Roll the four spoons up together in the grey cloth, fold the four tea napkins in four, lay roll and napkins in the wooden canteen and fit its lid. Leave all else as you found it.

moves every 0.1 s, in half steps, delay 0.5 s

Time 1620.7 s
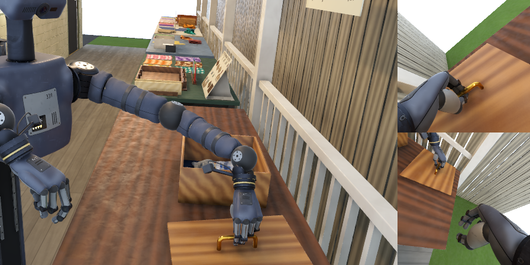C519 R433618439500600500597500477016t515531624i523562626m506562625r490540566l479539560e338575405 L540658487500600500493500600000t516452620i520445624m505453621r490460560l479461555e488599568

L497486500m499512493r500499499l500499499
L496476501500500500500t504471482r500498499
L494466502
L492456503500500503500
L491448501
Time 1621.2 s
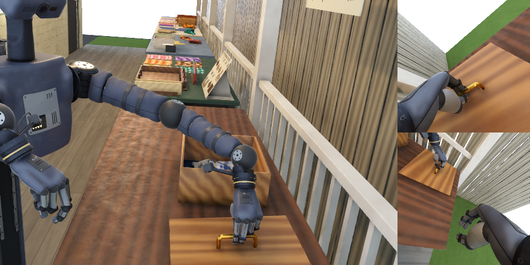C519 R433618439500600500597500477016t515531624i523562626m506562625r490540566l479539560e338575405 L540657487500600500493500600000t517452620i521446624m506454621r490459557l478460552e489598568

L490444503500498503500
L487438507500498503500
L487434512500496503500
L486434518500496503500e509462533
L485434520500494503500i497521490m499511492
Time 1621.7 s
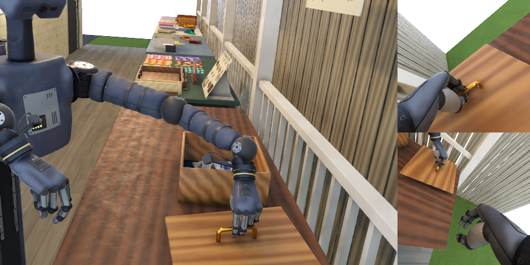C519 R433618439500600500597500477016t515531624i523562626m506562625r490540566l479539560e338575405 L539650487499600500493500600000t517452620i521445625m505455621r490457556l478459551e490595571

L486436525498492501500
L484440529498490501500i497521491
L486446539501488502500t503471482i494519492m499511493
L488452548501484502500
L490464554498480501500t504470481i495519491
